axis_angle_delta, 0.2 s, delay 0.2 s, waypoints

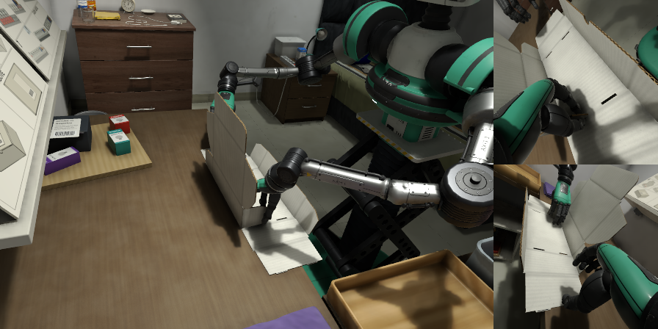R 475 -266 836, 6 31 -95, 43 85 30, 57, tips 14 11 124, 21 83 125, 4 83 125, -12 84 122, -28 86 109. L 486 99 786, 10 18 -98, -6 98 18, 26, tips 15 -34 125, 20 -46 120, 6 -105 124, -13 -107 121, -28 -103 103. Base. Camera 823 692 1402, -34 -75 -56, -93 34 11

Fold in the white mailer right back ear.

right position: 7.8 0.5 -2.8; rotation: -0.11 0.89 -0.44 5.6; gripper: 5.7; thumb: 0.0 0.0 0.0; index: 0.0 0.0 0.0; middle: 0.0 0.0 0.0; ring: 0.0 0.0 0.0
left position: 0.0 0.2 -0.6; rotation: 0.65 0.74 0.19 0.8; gripper: 1.3; thumb: 0.2 -1.8 -0.6; index: 0.0 1.1 -0.6; middle: -0.1 -0.1 0.1; ring: 0.0 0.0 0.0; little: 0.0 -0.2 0.0
base: 0.0 0.0 0.0
